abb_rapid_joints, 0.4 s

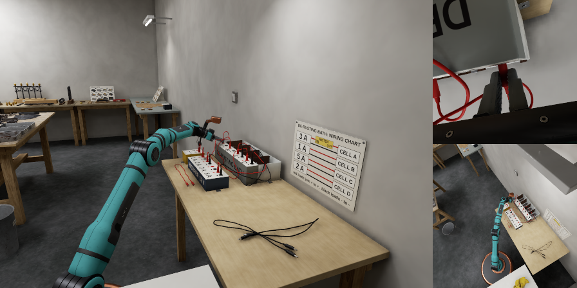R joints -39 45 49 -66 61 82, 1037 560 132, 86 -34 -39, 36 93 0, 10. Camera 77 -890 619, 51 81 -28, 85 -53 1
MoveAbsJ [-39.0,45.3,49.2,-66.4,60.9,82.3], vmax, fine, tool0;
g_MoveTo 10.3;

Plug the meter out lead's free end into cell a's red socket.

MoveAbsJ [-40.2,43.5,51.7,-67.4,61.6,83.9], vmax, fine, tool0;
g_MoveTo 24.3;
